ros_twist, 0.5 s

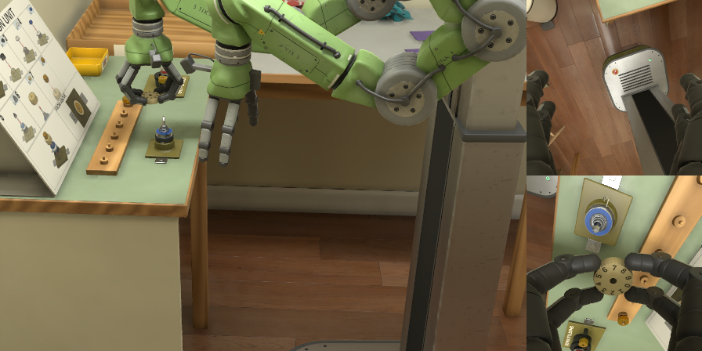R 508 -150 96, 2 -6 -100, 95 30 0, 20, tips 19 -19 130, 18 17 131, -18 17 131, -18 -19 131. L 343 118 147, 4 -8 -100, -34 -94 6, 126, tips 18 74 147, 18 -74 147, -18 -74 147, -18 74 147. Base. Camera 329 1454 795, -3 -88 -48, -100 2 2

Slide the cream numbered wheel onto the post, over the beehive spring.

right_twist: {linear: {x: -0.048, y: 0.052, z: -0.023}, angular: {x: 0.08, y: 0.02, z: 0.09}}
right_gripper: {position: 0.006}
right_thumb: {thumb_x: 0.000, thumb_y: 0.000, thumb_z: 0.000}
right_index: {index_x: 0.000, index_y: 0.000, index_z: 0.000}
right_middle: {middle_x: 0.000, middle_y: 0.000, middle_z: 0.000}
right_ring: {ring_x: 0.000, ring_y: 0.000, ring_z: 0.000}
left_twist: {linear: {x: 0.000, y: 0.000, z: 0.000}, angular: {x: 0.00, y: 0.00, z: 0.00}}
left_gripper: {position: 0.126}
left_thumb: {thumb_x: 0.000, thumb_y: 0.000, thumb_z: 0.000}
left_index: {index_x: 0.000, index_y: 0.000, index_z: 0.000}
left_middle: {middle_x: 0.000, middle_y: 0.000, middle_z: 0.000}
left_ring: {ring_x: 0.000, ring_y: 0.000, ring_z: 0.000}
cmd_vel: {linear: {x: 0.000, y: 0.000}, angular: {z: 0.000}}
